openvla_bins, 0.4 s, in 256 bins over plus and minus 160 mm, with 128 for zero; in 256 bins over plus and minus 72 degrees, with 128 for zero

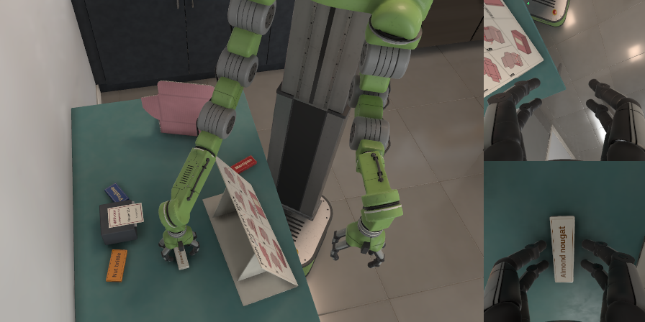R -207 302 1524, -4 59 80, 95 -23 22, 54, tips 19 -35 147, 18 35 146, -18 35 146, -18 -35 147. L 300 249 1210, -5 60 80, 98 20 -9, 75, tips 19 45 147, 18 -46 147, -18 -46 147, -18 46 147. Base. Camera 1428, 4 -60 -80

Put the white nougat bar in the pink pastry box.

128 130 131 128 128 128 100 128 131 129 128 125 128 128 125 128 128 131 128 128 128 128 128 128 128 152 128 128 128 128 128 128 128 128 128 128 128 128 128 128 128
